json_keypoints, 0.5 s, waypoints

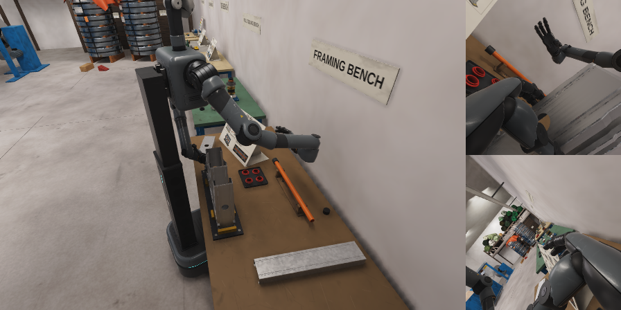R 426 -271 328, -65 76 -2, 76 65 1, 96, tips 17 -18 119, 30 111 121, 6 112 122, -19 112 118. L 110 -167 159, -27 -96 0, -96 27 -2, 87, tips 18 10 123, 28 -93 125, 6 -93 125, -17 -93 121. Base. Camera -285 -1155 984, 37 73 -57, 88 -47 -3
{"right": {"points": [504.0, -361.9, 330.8, 381.9, -308.4, 327.5, 470.0, -233.0, 328.7], "thumb": [17.3, -17.9, 119.4], "index": [29.6, 111.0, 120.6], "middle": [5.6, 111.9, 122.1], "ring": [-18.5, 112.2, 118.2]}, "left": {"points": [143.1, -51.4, 158.8, 58.9, -152.2, 158.4, 161.4, -181.4, 160.2], "thumb": [18.2, 10.2, 122.8], "index": [27.8, -92.9, 125.1], "middle": [5.6, -92.9, 125.0], "ring": [-16.7, -92.5, 121.4]}, "base": [0.0, 0.0, 0.000]}

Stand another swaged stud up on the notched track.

{"right": {"points": [503.8, -361.9, 331.0, 381.7, -308.5, 327.7, 469.9, -233.1, 328.9], "thumb": [17.4, -18.1, 119.4], "index": [29.3, 111.5, 120.8], "middle": [5.6, 112.0, 122.0], "ring": [-18.0, 111.6, 118.0]}, "left": {"points": [142.8, -49.9, 157.2, 54.1, -149.4, 156.7, 165.7, -181.2, 157.7], "thumb": [17.3, 17.8, 118.3], "index": [29.0, -106.5, 123.3], "middle": [5.6, -108.1, 125.0], "ring": [-17.9, -103.6, 121.4]}}
